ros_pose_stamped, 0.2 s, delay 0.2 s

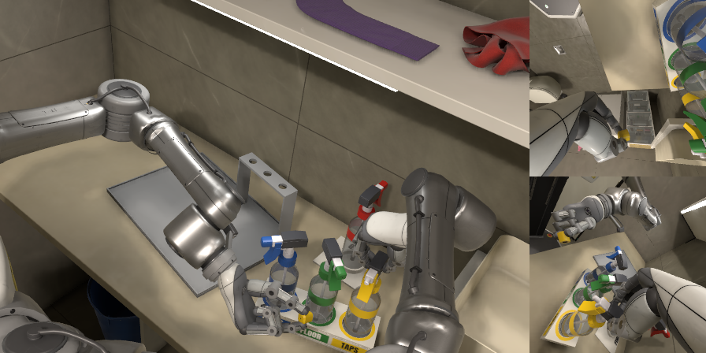R 694 -267 234, 25 7 -96, -29 96 -1, 17, tips 15 31 134, 25 65 135, 6 65 135, -11 47 60. L 505 -261 214, 54 -84 10, 36 33 87, 2, tips 16 -38 134, 17 -63 135, 7 -49 68, -11 -47 60. Base. Camera 29 -606 976, 55 55 -63, 76 -65 10
right_pose: {position: {x: 0.6944, y: -0.2667, z: 0.2342}, orientation: {x: -0.146, y: 0.980, z: 0.016, w: 0.132}}
right_gripper: {position: 0.0169}
right_thumb: {thumb_x: 0.0154, thumb_y: 0.0314, thumb_z: 0.1340}
right_index: {index_x: 0.0252, index_y: 0.0645, index_z: 0.1352}
right_middle: {middle_x: 0.0064, middle_y: 0.0646, middle_z: 0.1347}
right_ring: {ring_x: -0.0110, ring_y: 0.0470, ring_z: 0.0601}
left_pose: {position: {x: 0.5052, y: -0.2612, z: 0.2142}, orientation: {x: 0.577, y: 0.345, z: 0.025, w: 0.739}}
left_gripper: {position: 0.0022}
left_thumb: {thumb_x: 0.0164, thumb_y: -0.0375, thumb_z: 0.1337}
left_index: {index_x: 0.0172, index_y: -0.0631, index_z: 0.1350}
left_middle: {middle_x: 0.0073, middle_y: -0.0486, middle_z: 0.0680}
left_ring: {ring_x: -0.0115, ring_y: -0.0468, ring_z: 0.0603}
base: {forward: 0.0000, left: 0.0000, turn_left: 0.000}

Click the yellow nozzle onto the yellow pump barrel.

right_pose: {position: {x: 0.6941, y: -0.2676, z: 0.2346}, orientation: {x: -0.146, y: 0.980, z: 0.017, w: 0.133}}
right_gripper: {position: 0.0015}
right_thumb: {thumb_x: 0.0234, thumb_y: 0.0624, thumb_z: 0.1221}
right_index: {index_x: 0.0226, index_y: 0.0482, index_z: 0.1285}
right_middle: {middle_x: 0.0060, middle_y: 0.0507, middle_z: 0.1285}
right_ring: {ring_x: -0.0110, ring_y: 0.0464, ring_z: 0.0600}
left_pose: {position: {x: 0.5927, y: -0.2909, z: 0.2224}, orientation: {x: 0.627, y: 0.315, z: 0.275, w: 0.657}}
left_gripper: {position: 0.0000}
left_thumb: {thumb_x: 0.0184, thumb_y: -0.0665, thumb_z: 0.1216}
left_index: {index_x: 0.0221, index_y: -0.0359, index_z: 0.1219}
left_middle: {middle_x: 0.0073, middle_y: -0.0486, middle_z: 0.0678}
left_ring: {ring_x: -0.0115, ring_y: -0.0469, ring_z: 0.0603}
base: {forward: -0.0001, left: 0.0000, turn_left: 0.000}
